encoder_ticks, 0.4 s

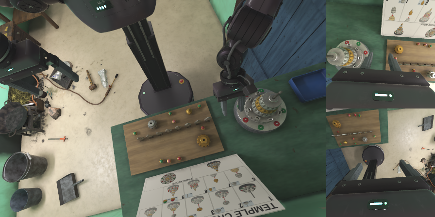R joints 158 45 -125 125 -81 46 159, 364 -199 456, 0 0 -100, 0 -100 0, 110. L joints 89 70 -106 119 -53 -29 -50, 503 277 201, 50 0 -87, 0 -100 0, 45. Torso joints 871. Base. Camera 640 101 778, -35 -10 -93, 23 95 -19
3851,2560,622,3471,1130,2575,3855,110,3063,2849,847,3402,1445,1715,1478,45,871,0,0,2048

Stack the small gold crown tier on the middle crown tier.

3851,2560,623,3471,1129,2576,3856,110,2968,2635,837,3263,1510,1647,1532,45,871,0,0,2048
